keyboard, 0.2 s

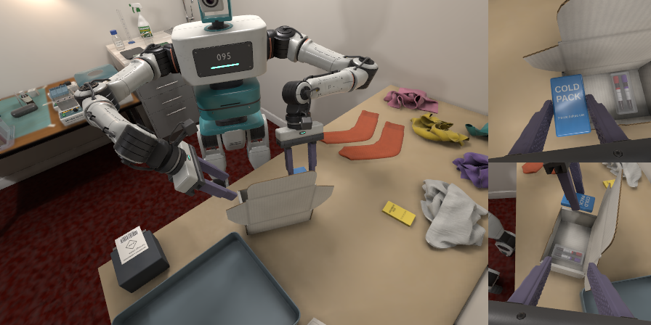R -84 463 369, 55 81 21, 35 0 -94, 62. L 140 537 448, 9 92 -37, -98 0 -22, 58. Base. Camera 676, -6 71 70, 100 8 0

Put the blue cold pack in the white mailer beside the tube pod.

R> a26 f13 s43 e5 L> a39 f32 s16 x2
